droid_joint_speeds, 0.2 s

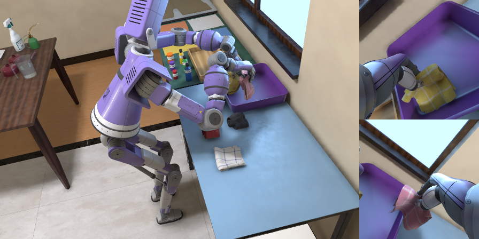R joints 71 22 -41 118 6 -97 48, 573 -86 978, 31 -3 -95, 95 -8 31, 0, tips 16 42 123, 21 55 127, 4 52 124, -13 47 122. L joints 100 32 -81 73 65 -71 38, 605 147 835, -33 3 -94, -94 8 33, 0, tips 15 -41 124, 21 -55 126, 4 -56 125, -13 -50 122. Torso joints 406. Base. Camera -12 -1253 1876, 13 74 -66, 95 -28 -13

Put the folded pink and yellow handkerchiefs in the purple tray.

[0.00, 0.00, 0.00, 0.00, 0.00, 0.00, 0.00, 1.00, 0.000, 0.000, 0.000, 0.000, 0.000, 0.000, 0.000, 0.000, 0.000, 0.000, 0.000, 0.000, -0.04, -0.12, 0.00, -0.25, -0.03, 0.11, -0.11, 1.00, 0.000, 0.000, 0.000, 0.000, 0.000, 0.000, 0.000, 0.000, 0.000, 0.000, 0.000, 0.000, 0.000, 0.000, 0.000, 0.00]
